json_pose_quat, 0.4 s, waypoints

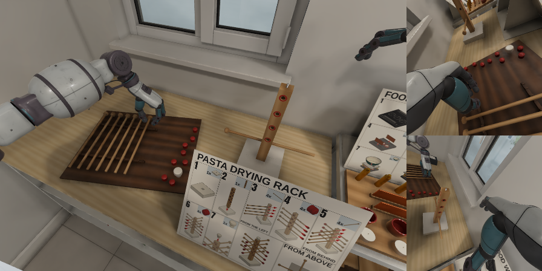R 706 -294 426, 1 0 -100, 78 63 1, 119, tips 21 -44 130, 30 160 131, 5 160 132. L 712 416 110, -5 19 -98, -29 93 20, 16, tips 21 -40 153, 33 -77 154, 9 -76 154. Base. Head 17 48. Camera 189 23 686, 64 19 -74, 29 -96 0
{"right": {"position": [0.706, -0.294, 0.426], "rotation": [0.003, 0.430, 0.903, 0.003], "gripper": 0.119, "thumb": [0.021, -0.044, 0.130], "index": [0.030, 0.160, 0.131], "middle": [0.005, 0.160, 0.132]}, "left": {"position": [0.712, 0.416, 0.110], "rotation": [0.009, 0.151, -0.983, -0.100], "gripper": 0.016, "thumb": [0.021, -0.040, 0.153], "index": [0.033, -0.077, 0.154], "middle": [0.009, -0.076, 0.154]}, "base": [0.000, 0.000, 0.000], "head": [0.291, 0.835]}

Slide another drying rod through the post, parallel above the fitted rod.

{"right": {"position": [0.706, -0.295, 0.426], "rotation": [0.002, 0.430, 0.903, 0.003]}, "left": {"position": [0.709, 0.455, 0.071], "rotation": [0.003, 0.080, -0.991, -0.104], "gripper": 0.017, "thumb": [0.021, -0.039, 0.153]}, "head": [0.285, 0.835]}
